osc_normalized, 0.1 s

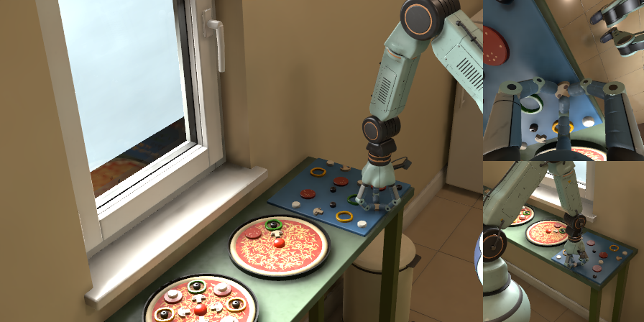R 367 -128 13, 0 0 -100, -35 93 0, 17, tips 0 -19 132, 13 8 131, -12 8 132. Base. Camera -81 1436 1097, 42 -76 -50, -89 -46 -5

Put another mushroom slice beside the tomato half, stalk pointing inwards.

[0.002, 0.004, 0.036, 0.000, 0.000, 0.000, 0.82, 0.000, 0.000, 0.000, 0.000, 0.002, 0.008, 0.000, 0.000, 0.000, 0.000, 0.000, 0.000]
